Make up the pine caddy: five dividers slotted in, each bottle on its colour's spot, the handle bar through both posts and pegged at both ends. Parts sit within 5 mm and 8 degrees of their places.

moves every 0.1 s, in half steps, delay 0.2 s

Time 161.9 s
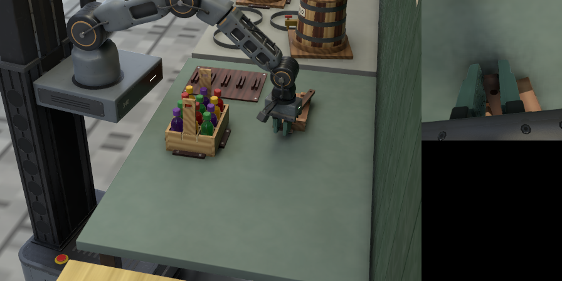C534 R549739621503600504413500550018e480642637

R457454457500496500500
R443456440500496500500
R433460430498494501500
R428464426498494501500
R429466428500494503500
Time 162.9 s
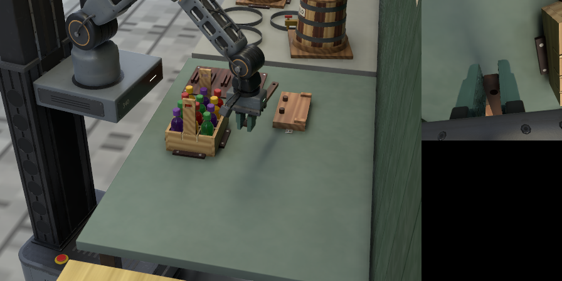C534 R519716590502600503409501541018e460619626

R429464428498494501500
R430464429498494501500
R429464428498494501500
R431464427498494501500
R431464427498494501500
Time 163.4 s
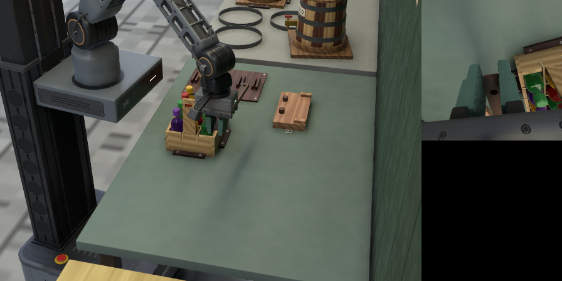C534 R499706570501600502407501536018e448613620

R429466428500494500500
R429468428500494500500
R428478423498492501500
R431492427498492501500
R443514440498494501500
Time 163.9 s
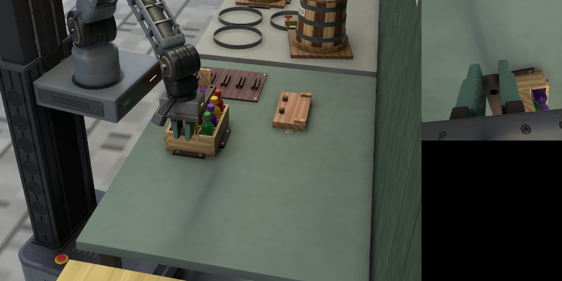C534 R481697552501600501405501530018e437611614

R457532457498496501500
R478546476498496501500
R491550491498496501500
R499532498
hold
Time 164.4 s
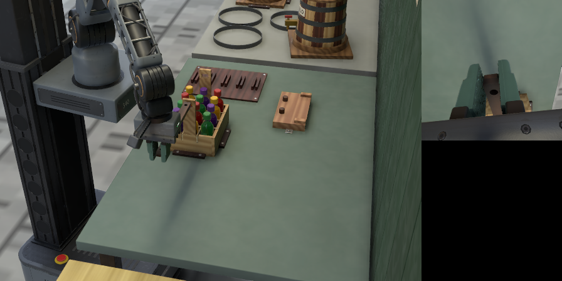C534 R467704537500600500403500524018e434616606

hold
hold
hold
R502500513
R505500524
R506500525
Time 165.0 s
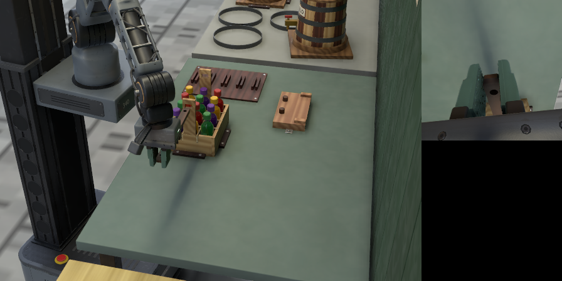C534 R467707537500600500403500524018e434617605

R506500525
R511500539502500499500
R513500557
R516498564
R515498566
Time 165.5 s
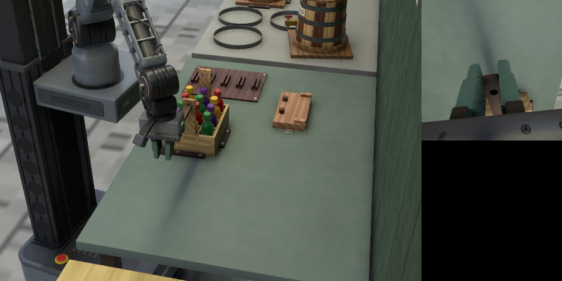C534 R469707545500600500403500524018e434614609

R516500567
R516500567
R516500567
R516500567
R516500567
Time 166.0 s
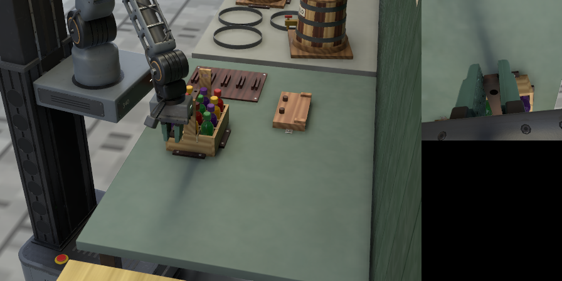C534 R473707563500600499403500524018e434607620

R515500566
R513498552
R510498542
R506500530
R505500524
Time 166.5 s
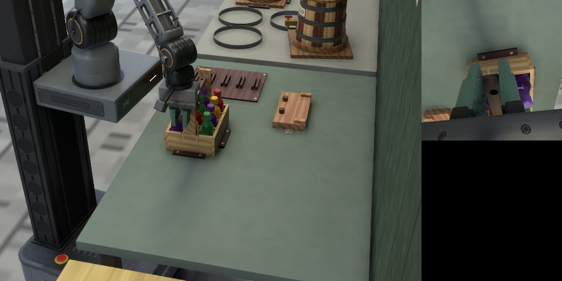C534 R478707582500600500403500524018e434602629

R507500524
R508500531
R508500531
R508498529
R503500518
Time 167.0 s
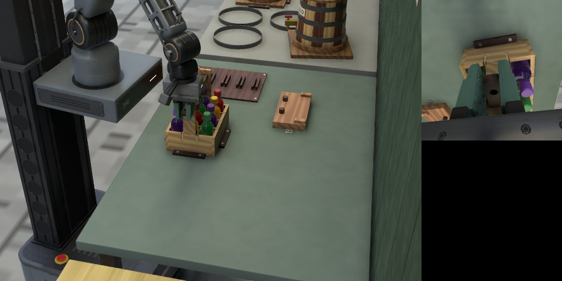C534 R479707589500600500403500524018e434600633

hold
R500500500
hold
R500500500500500500510
hold
hold
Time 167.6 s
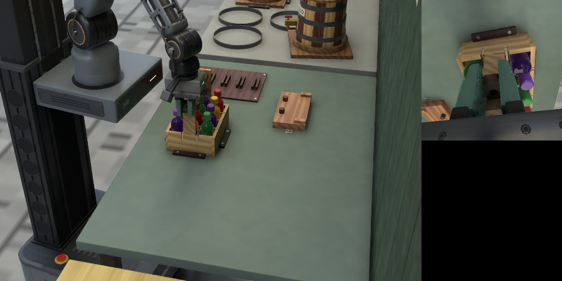C534 R480707593501600500403501524018e433600635

hold
hold
hold
R500476500
R501454502
R506446505
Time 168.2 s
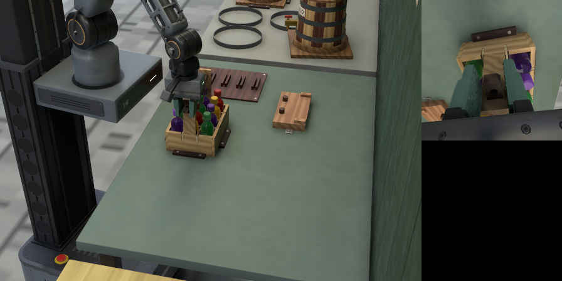C534 R480707593501600500403501524028e433600635

R518454512500500500503
R545476532
R573500554
R585518565
R585530565
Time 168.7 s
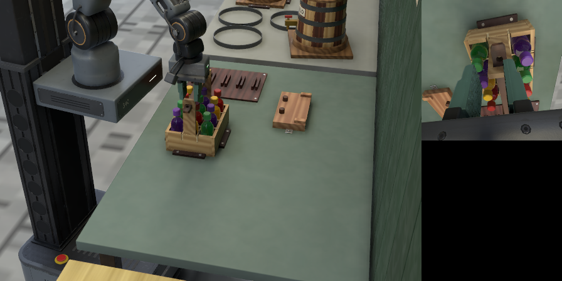C534 R483696595501600500403501524028e430598640

R583538561500500500500
R583544561
R583546561
R580546561
R580546561
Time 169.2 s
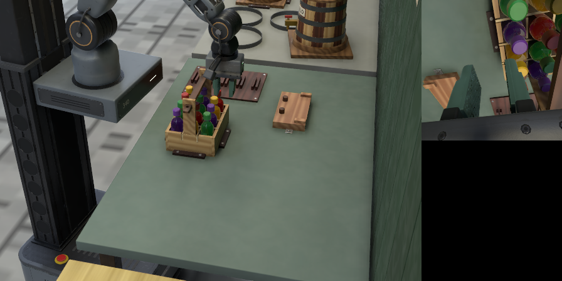C534 R506703613500600499403500524031e446604641

R583546561
R583546561
R580546561
R580548561
R579546559
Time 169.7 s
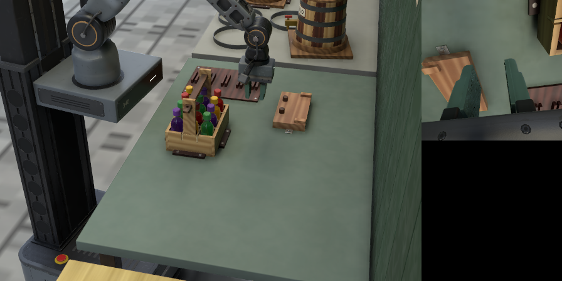C534 R531716632500600499403500524031e464616645

R566538549
R550528536
R526516519
R508506504
hold
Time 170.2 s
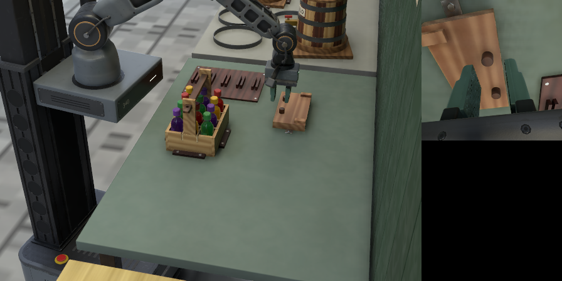C534 R549726645500600499403500524031e478633651

hold
R500500500
hold
R502514506
R505538514
R504548517500500500479
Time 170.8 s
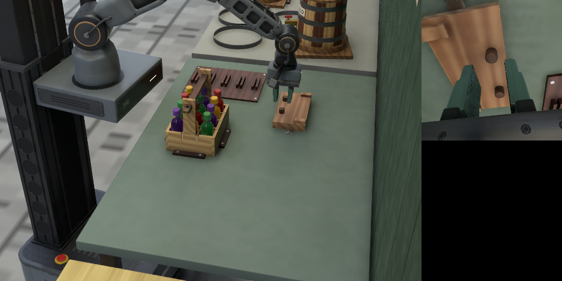C534 R551727647500600500403501524031e479634651

R501544509
R500530500
hold
hold
hold
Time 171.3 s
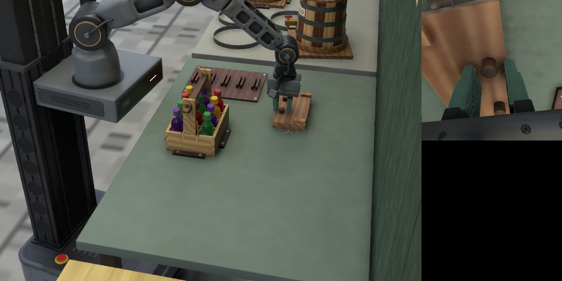C534 R552738649500600500403500524025e482640652

hold
R500500500500500500493
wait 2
R500482500
R498462501
R488448501
R476442500
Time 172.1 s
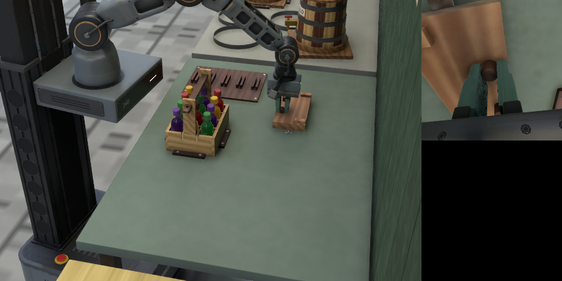C534 R552737649500600500403501524015e482639652

R450440502
R426442503
R415444504
R412444504
R411444502
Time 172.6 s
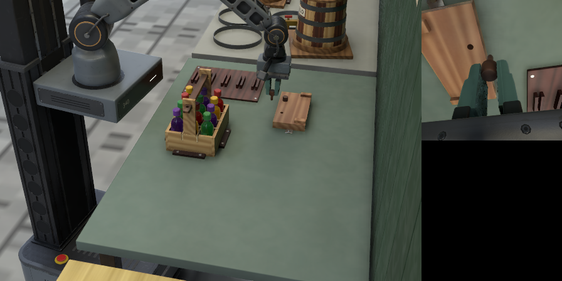C534 R544723649501600500403501524015e471623653

R411446502
R411446502
R412446504
R412446504
R412450504
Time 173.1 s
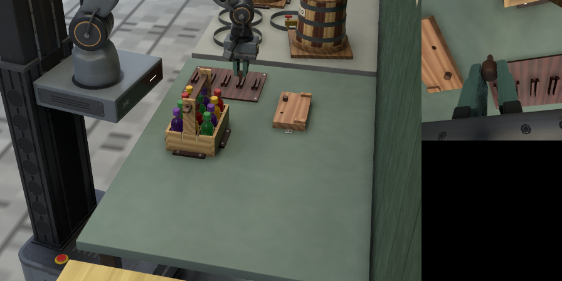C534 R519707650501600500403501524015e449604654

R425468502
R442484502
R468496500
hold
hold
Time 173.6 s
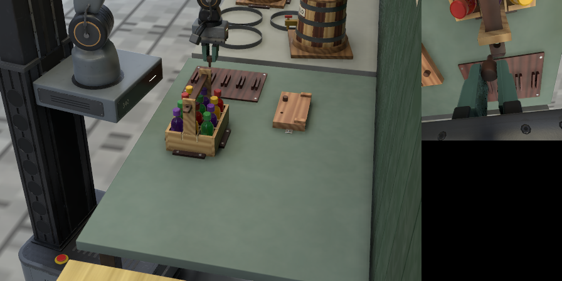C534 R495695651501600500403501524015e427595655

hold
R499508496
R499518491
R500520493
R500518497
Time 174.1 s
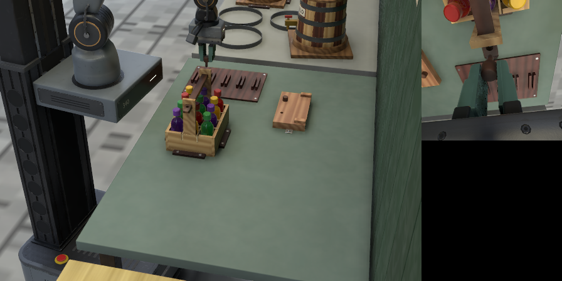C534 R494696651500600500403501524015e426595655

R500524500
R500532500
R500532500
R500526500
R500518500
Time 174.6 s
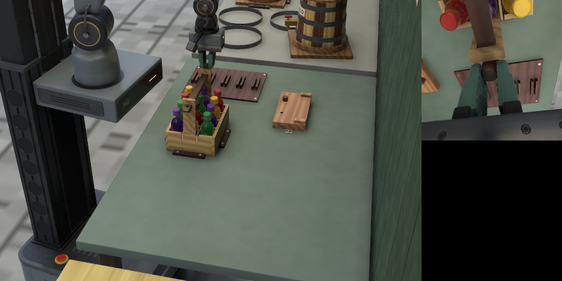C534 R494701650501600499403501524015e430596654

hold
R500506500
R499500498
hold
R500500500
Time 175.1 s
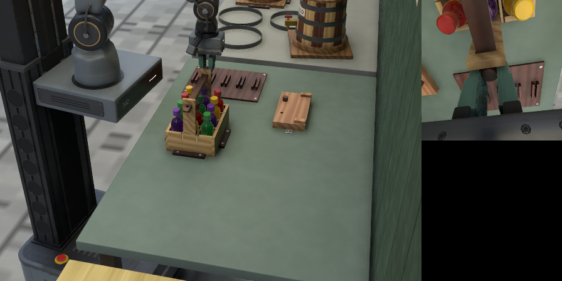C534 R494704650501600499403501524015e432596654

hold
hold
R500500500500500500511
hold
hold
hold
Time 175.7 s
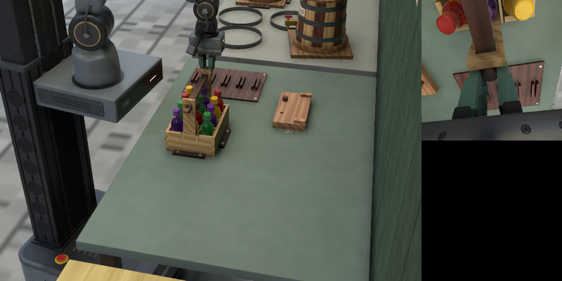C534 R494704650501600500403501524017e432596654

hold
hold
R500476500
R503454500
R517460503
R536478506500500500505
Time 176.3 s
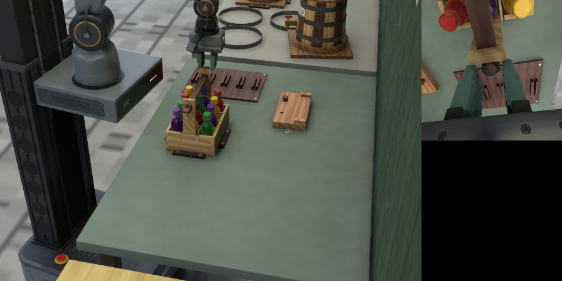C534 R494700650501600500403501524026e430596654

R563506509
R585528513
R594546514
R591554514
R588556513
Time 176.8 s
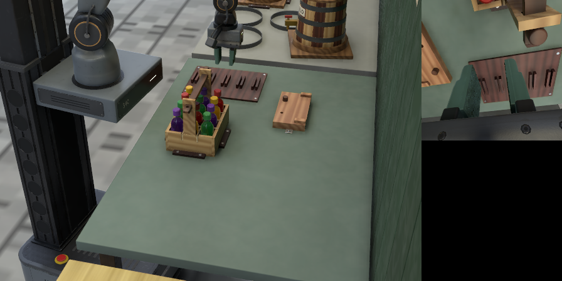C534 R510700653500600500403500524031e439599655

R591558514
R592558516
R589556515
R589556515
R588556513
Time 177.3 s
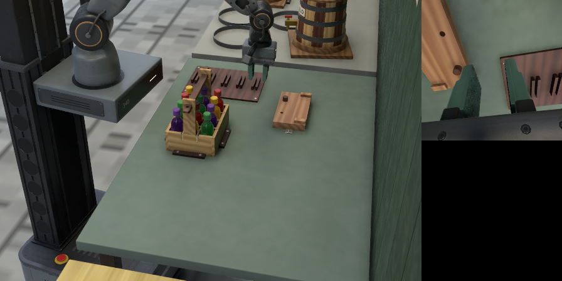C534 R535715657500600500403500524031e464615656

R573546509
R552534507
R528518505
hold
hold
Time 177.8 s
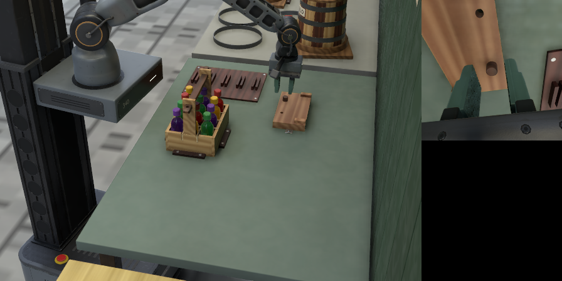C534 R553727659500600500403500524031e480635657

hold
R503524508
R503548515500500500479
R501550512
R501536504
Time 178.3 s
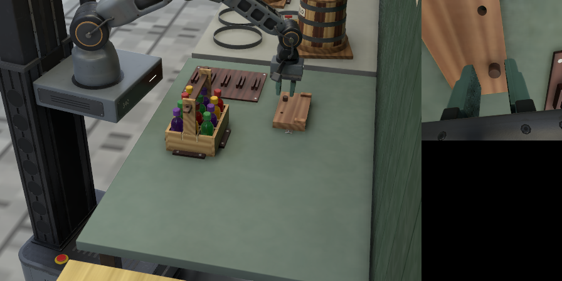C534 R555731661500600500403500524031e481638658

R500520500
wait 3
R500506500500500500494
hold
hold
R500488500
R499468498
R493450493
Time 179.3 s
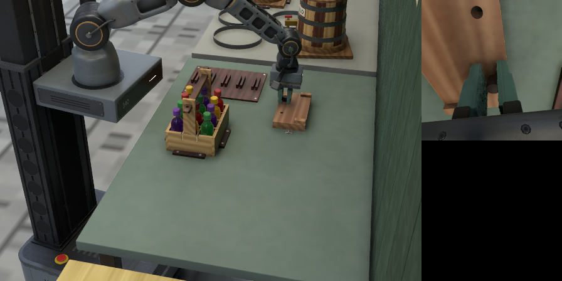C534 R555737662501600500403501524015e483643659

R483444483
R462448463
R442454446
R432456435
R429460435
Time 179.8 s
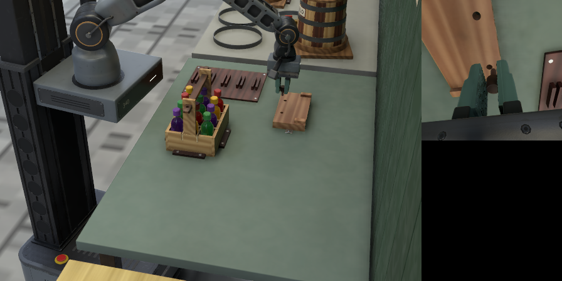C534 R550726658501600500403501524015e478632656

R428460433
R428460433
R431460434
R431460434
R428460433
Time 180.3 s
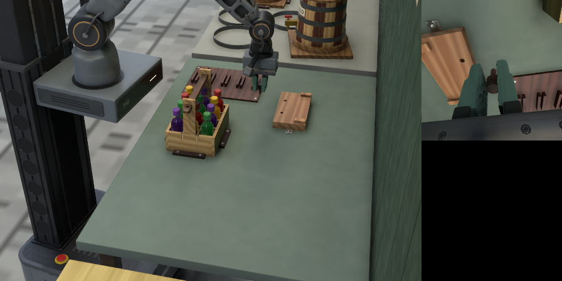C534 R531714639501600500403501524015e463614648

R428462433
R431462434
R431460434
R430460432
R430460432
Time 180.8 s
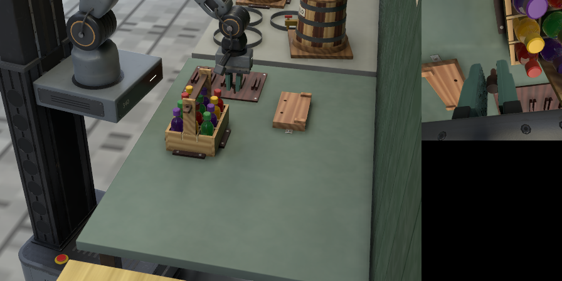C534 R511703621501600500403501524015e446603643

R430462432
R428464433
R427476432
R434490434
R452508453
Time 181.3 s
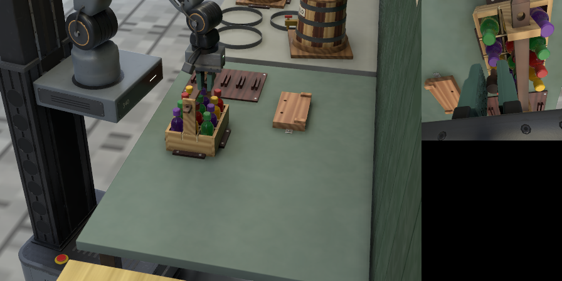C534 R493693605501600500403501524015e431597642

R474518474
R490516490
R498506497
hold
hold
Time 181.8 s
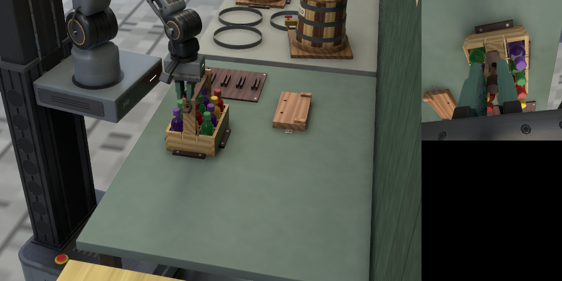C534 R480694592500600500403500524015e428597640

R502510503
R502520506
R502520506
R501518502
R500524500
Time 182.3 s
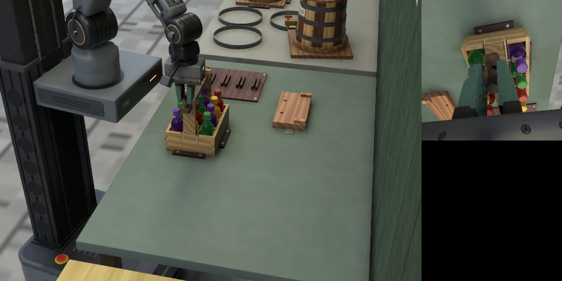C534 R480697593500600500403500524015e429597639

R500530500
R499530498
R499528498
hold
R500510500
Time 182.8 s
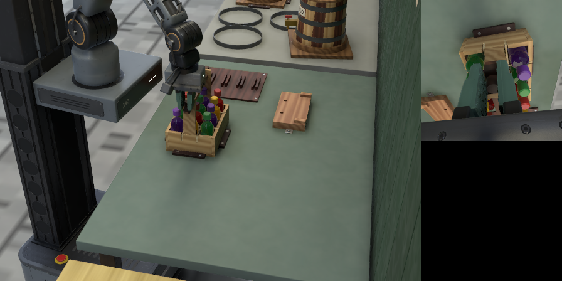C534 R481702593500600500403500524015e431599637

R500504500
R500500500
R500498500
hold
hold
R500500500500500500511
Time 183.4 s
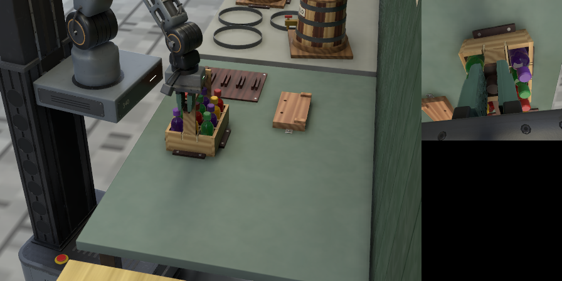C534 R481703593500600500403500524015e432599637

hold
hold
hold
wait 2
R499480498
R500460497500500500540
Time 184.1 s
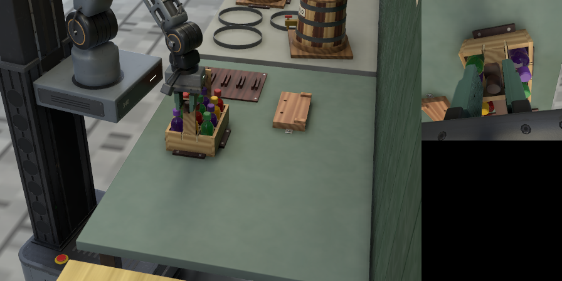C534 R480703593500600499403500524026e432599637

R497444490500500500540
R495436479501500502540
R491432463500500500540
R490434451500500500540
R489448454500500500540
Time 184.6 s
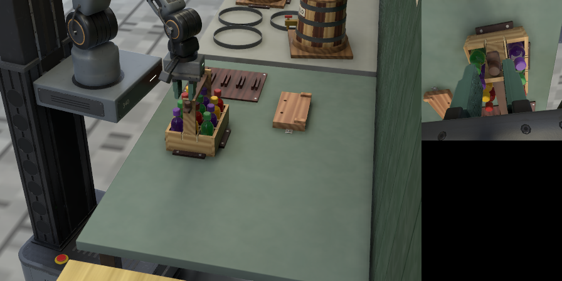C534 R480691591500600500403500524030e427597640

R492466469500500500540
R497482485500500500537
hold
hold
R500502500
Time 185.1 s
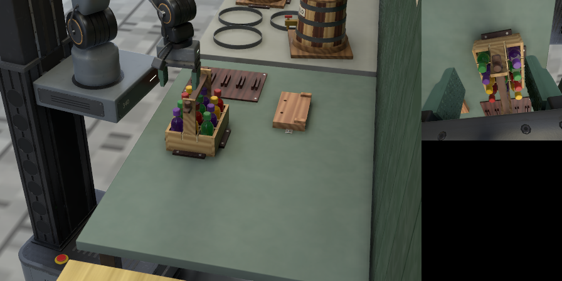C534 R477679581500600500403500524075e425596639

hold
hold
hold
hold
hold
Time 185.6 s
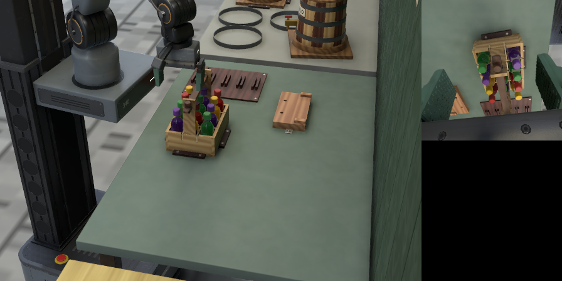C534 R477679581500600500403500524094e425596639

hold
hold
hold
hold
hold
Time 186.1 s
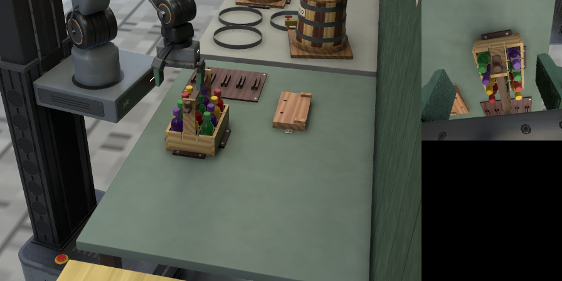C534 R477679581500600500403500524094e425596639

done
